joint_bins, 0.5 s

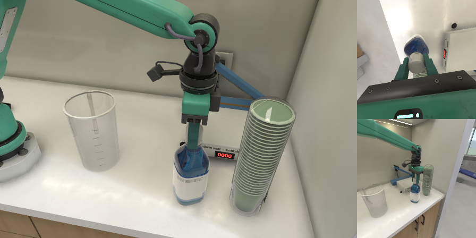R joints 1 31 77 72 -6, 530 -11 200, 0 0 -100, -8 100 0, 37. Camera 566 -431 553, -13 79 -59, 98 18 3

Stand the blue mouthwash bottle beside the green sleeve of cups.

128 129 130 125 128 158
